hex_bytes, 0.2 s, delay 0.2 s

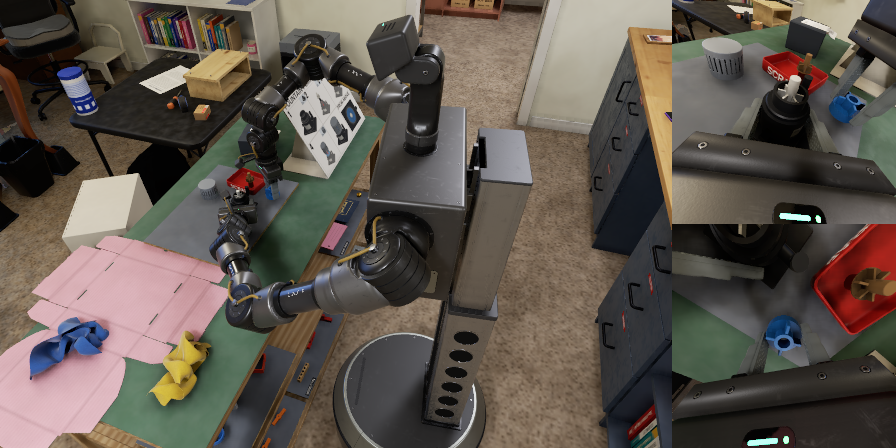R -251 926 1133, -1 100 0, -49 -1 87, 45. L -348 929 1076, -12 33 93, 99 0 13, 58. Base. Camera 968, -3 69 72, 100 4 0

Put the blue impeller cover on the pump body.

9708366628038086A9B0280080080080080080095D800800800
